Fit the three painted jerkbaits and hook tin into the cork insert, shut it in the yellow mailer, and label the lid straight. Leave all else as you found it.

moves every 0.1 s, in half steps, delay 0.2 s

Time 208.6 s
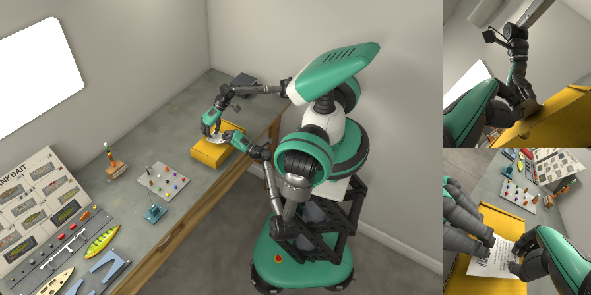C547 R479786547501600501419502442016t515532624i521562625m504562625r488563622l472565609e573755591 L494782536427550546540587471000t515459624i524448625m508448625r490457556l478458551e549789421

hold
Rm500502501
Ri500502501
Rm500503501
hold
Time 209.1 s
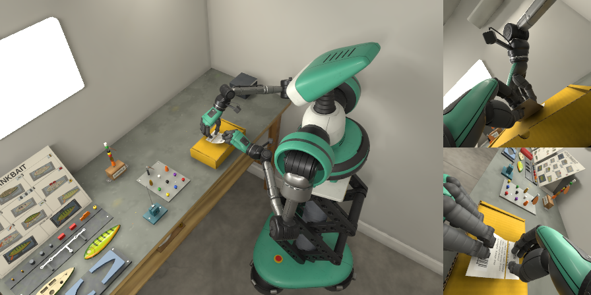C547 R478786547501600501419501442014t515532624i521561625m504561624r488563622l472565609e573756591 L494782536427550546540587471000t515458624i524448625m508448625r490457556l478458551e549789421

Ri500503501 Lt501491497i499504499m498506497
Rm500503502 Lt500499500i500501500m500501500
Lt500501500i500499500m500499500
Ri500504501m500503502 Lt500502500i500498500m501498500
Lt500502499i500497499m500498499
Lt500503500i500497500m500497500
Rm500504502 Lt500509500i500491500m500490500r500501504l500501503
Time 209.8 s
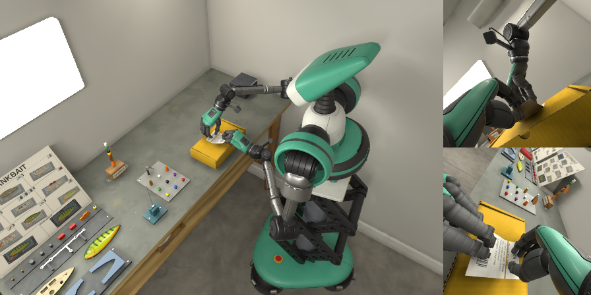C547 R479786547501600501419501442015t515531624i521561625m504562625r488563622l472565609e573756591 L494782536427550546540587471000t515460624i524447625m508447625r490457556l478458551e549789421

Ri500504501 Lt500511500m499490501
Lt500511499i500493500m499492500r500502507l501502506
Ri500504501 Lt500508499
Lr500500503l500500503
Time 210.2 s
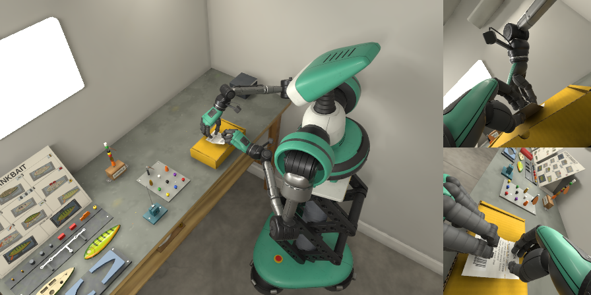C547 R479786547501600501419501442015t515531624i521561625m504562625r488563622l472565609e573756591 L494782536427550546540587471015t515468624i524439625m508439625r490458559l478459553e549789421

Ri500505501 Lr500500502l500500502
Lt499500500r500500502l500500502
Lt499499500
Rm499504502 Lt499497500
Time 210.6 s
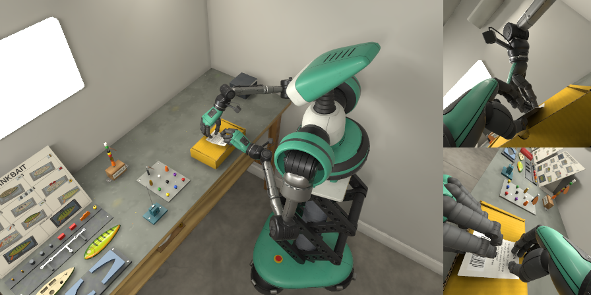C547 R479786547501600501419501442015t515531624i521562625m504562625r488563622l472565609e573756591 L494782536427550546540587471025t515476624i524436625m507435625r490459563l478460558e549789421

Lr500501501
Lt500497501
Rm500505502 Lt500497501
Ri501504501 Lt500497501
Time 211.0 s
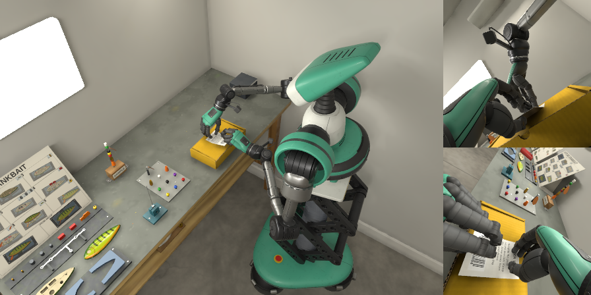C547 R479786547501600501419501442016t515531624i521562625m504562625r488563622l472565609e573756591 L494782536427550546540587471024t515474624i524436625m507435625r490459565l478461559e549789421

hold
hold
hold
hold
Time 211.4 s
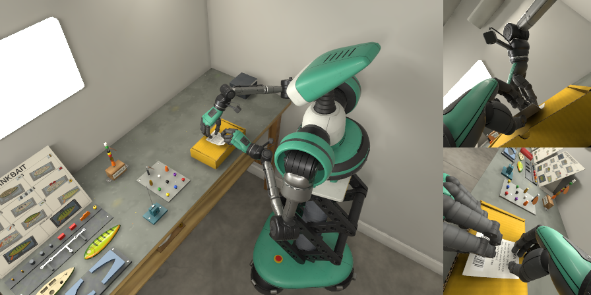C547 R479786547501600501419501442016t515531624i521563625m504562625r488563622l472565609e573756591 L494782536427550546540587471020t515471625i524436625m507435625r490460566l478461559e549789421

L496502502
Lt500500499
Ri500503501
Rm499505503
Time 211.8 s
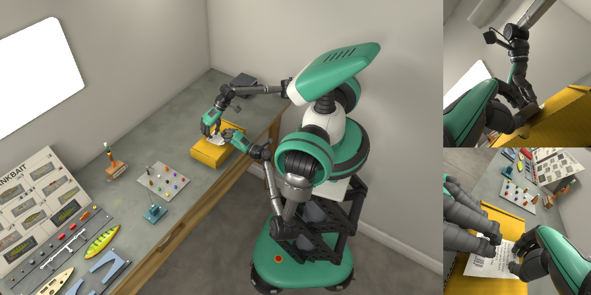C547 R479786547501600501419501442016t515531624i521563625m504562625r488563622l472565609e573756591 L494782536427550546540587471020t515470625i524436625m507435625r490460566l478461559e549789421

hold
hold
R500510500i500502501 L505500496t500501500
L515498489
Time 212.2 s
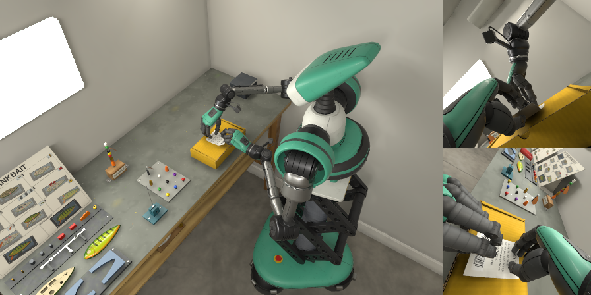C547 R479786547501600501419501442016t515532624i521563625m504562625r488563622l472565609e573756591 L494782536427550546540587471020t515470624i524436625m507435625r490460566l478461559e549789421

L526496480
Rm500505502 L535494474499500498500
Ri501501501 L532492478493500490500
L523486484490502481500
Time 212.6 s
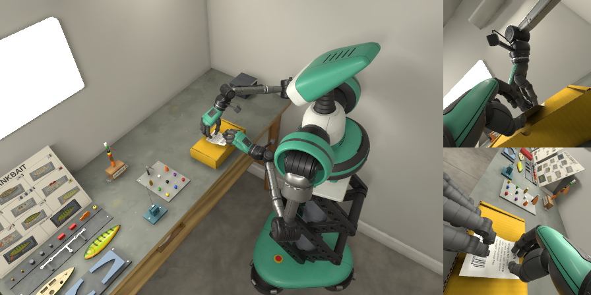C547 R479786547501600501419501442016t515532624i521563626m504562626r488563622l472565609e573756591 L496781534427550546540587471021t515471624i524436625m507435625r490460566l478461559e551788418

Rm500505502 L517482488490502476500
Ri500501500 L513484490490502476500
L508490494491502484500
hold
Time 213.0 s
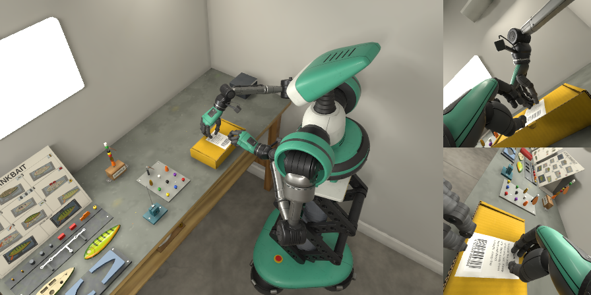C547 R479786547500600501419501442016t515532624i522562626m504563626r488563622l472565609e573756591 L503779529434561544550579465021t515471624i524436625m507435625r490460566l478461559e555787415

Ri500501499
Rm500504501
hold
Ri499500500 Lt509495501i501491502m500497501r500500501
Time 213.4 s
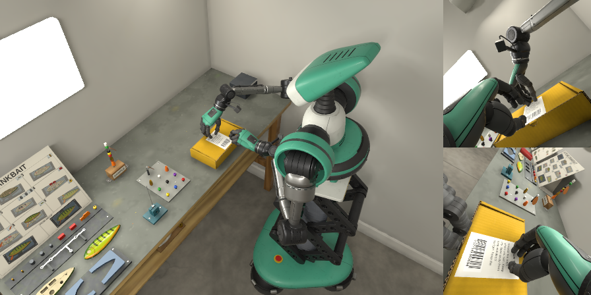C547 R479786547500600501419501442016t515532624i521563626m504563626r488563622l472565609e573756591 L505778528439567542555574462021t515471624i524436625m507435625r490460566l478461559e556788416

Lt534481495i502466500m500478505r500502510l501501503
Ri499499500 Lt548463481i503438486m500445500r498481544l498496525
Lt542448464i501439477m498430488r493432551l490467544
Lt513443456i500458477m497440478r493399523l485429532
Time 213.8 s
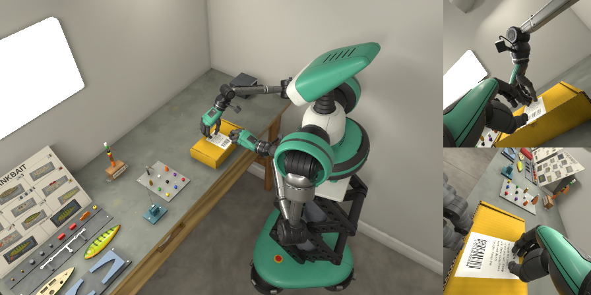C547 R479786547500600501419501442016t515532624i521563625m504563625r488563622l472565609e573756591 L505778528439567542555574462022t520469625i525431626m507434626r490460566l478461559e556788416

Lt495458466i499481486r495416493l484422503
Ri500499500m500503502 Lt486476481i500491491m499486489l487451487
Lt491493496i500494493m500492492
L500500500499500498500t495497499m500494493r500493493l498493493
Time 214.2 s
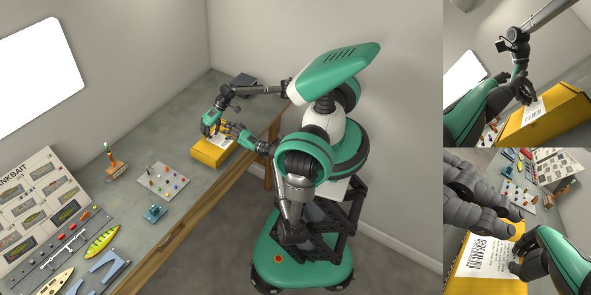C547 R479786547501600501419501442016t515532624i521563625m504563625r488563622l472565609e573756591 L505778529439567542555575462030t566404579i526363603m504356611r483370611l465399601e556788416

Ri501499500 L505514502494500492500
L513532505488500481500
L521548508482500473500t501500500
Ri500500501m500503503 L526556511480500469500
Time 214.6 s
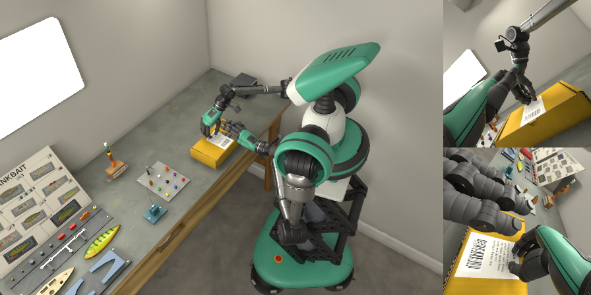C547 R478786547501600501419501442016t515532624i521562625m504563625r488563622l472565609e573756591 L505779529440569541557572461029t557396574i526357597m504347603r483357599l460378587e556788417

L523558512479500470500
L514556513479500472500t499500500
Ri500501500 L496546517488500481500
L477536523
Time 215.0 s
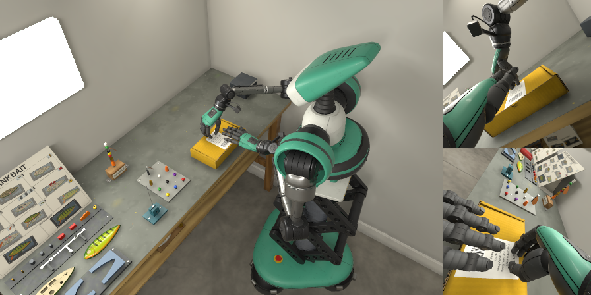C547 R478786547500600501419501442015t515532624i521561626m504562625r488563622l472565609e573756591 L510790530454583532568556453030t558397574i526357596m504347602r483355597l460377585e559790422

L474530520499500498500
Rm500504501 L479530513t497499500
L488526507t499500500
L494522502t501500500
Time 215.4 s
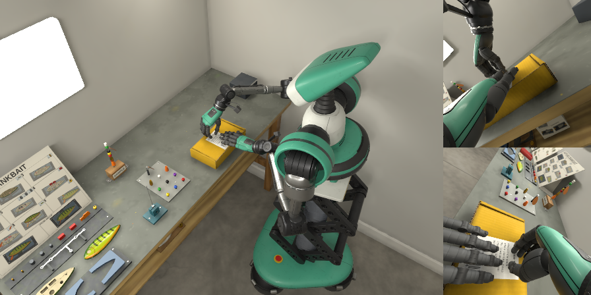C547 R478786547500600501419501442016t515532624i521562626m504562626r488563622l472565609e573756591 L509799534464590525574544449030t557397574i526357596m504347602r483355597l460377585e557791427

L498518501t501500500
Ri500500499 L502518499i500501502
L502516499i500501502m500502502r499501502
Ri499499499 L503514497t499500501m500502503
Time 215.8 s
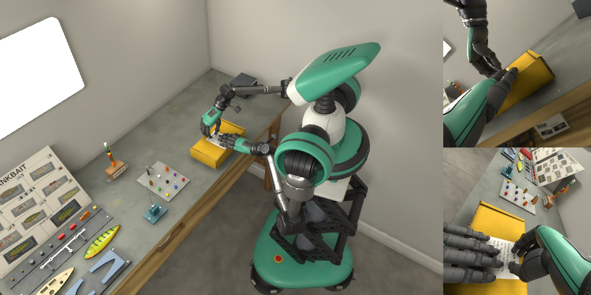C547 R479786547500600501419501442016t515532624i521563626m504563625r488563622l472565609e573756591 L507804535463589526573545449031t557396574i527356595m504345600r483354596l460377585e557791427

Rm500503502 L518512486
L537512474t499501502r499501501
Rm500503502 L549512466t501502502i501503503m500503504r500502502
R503508501 L551510465t501502503i501503504e534490464
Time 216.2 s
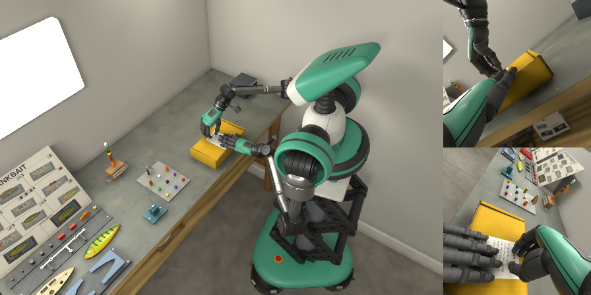C547 R478786547500600501419501442016t515532624i521562625m504563625r488563622l472565609e573756591 L508805534462589526573546450031t555395573i527355595m504344599r482353595l460377584e558790426

R502494504 L536502476t501501501
R504476509 L515492489i500504505r500504504
R514472529i501500501m500500501 L496482500t500499499i500503503
R529482553m500498499 L483476505i499502502m500502503
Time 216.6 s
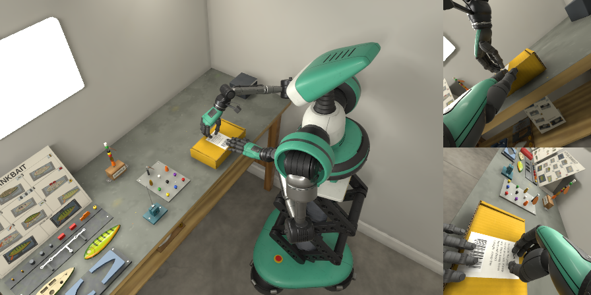C547 R479786547501600501419502442017t515532624i520562625m504564626r488563622l472565609e573756591 L517805528463589526573545449032t556397575i528355595m504344600r482353595l460377585e563789419

R542494569499500498500m500497498 L464478513i499501500m500501501r500499499
R547500575 L445484519t501500500i499499499m500499498
R539510562 L435492521t501500500m500500499
R525520539 L431498523i500498498m500501500
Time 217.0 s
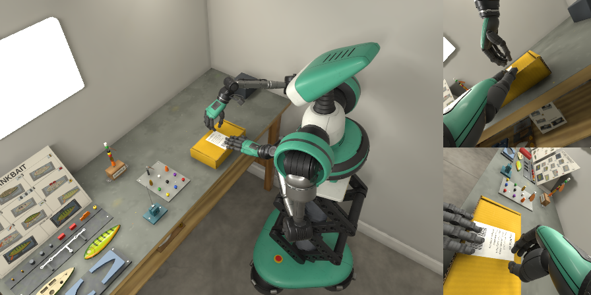C547 R484781557501600501419502442016t515532624i521562626m504563626r488563622l472565609e579754596 L513801529464590525574544449028t556396574i527358598m504348604r482357599l460377585e561789421

R512524519 L436502518t498499500
R505524507 L444506515t499500500m500496495
R500516500 L460510513
L475514508
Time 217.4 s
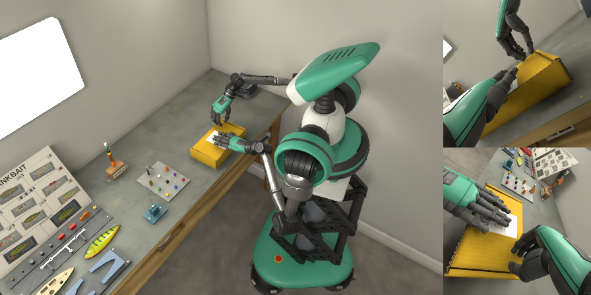C547 R491785566502600501419502442016t515532624i521562626m504562625r488563622l472565609e588754599 L499800534464590525574544449027t556396574i527357597m504352609r482356598l460377585e552790428

L489516505
Ri500502500m500500501 L496518502m500497496e508500499
L500522500m500498497e510502498
L500522500m500499498e506502498
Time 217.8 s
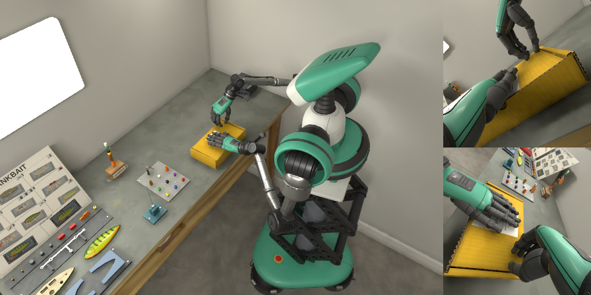C547 R490786566501600501419501442015t515532624i521561625m504562625r488563622l472565609e588754599 L493802536464590525574544449029t556396574i527356596m504348605r482356598l460377585e549790430

L501520497t499500500i500501501m500503502e504500498
Ri499501500m500501501 L503518497m500501499r501501502
L516518487t499499500i500502502m500503502
L535518474i500502503m500501499
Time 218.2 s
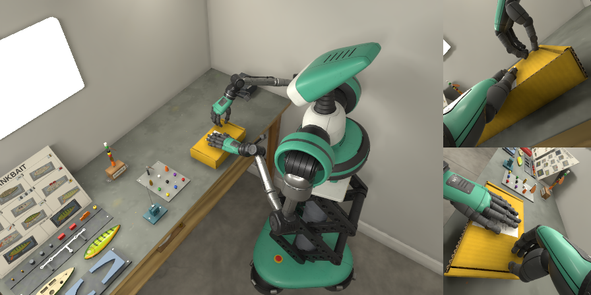C547 R491786566501600501419501442016t515531624i521562625m504562625r488563622l472565609e588754599 L493804536462589527573546450031t555396574i527355595m504345601r482354596l460377585e550790429

L547516467t499500501m500504502r500503503
Ri500501501 L551516465t501501501i500503504m500501498r500503503
L551514467
Ri501501501 L553514467t503502501m500498496
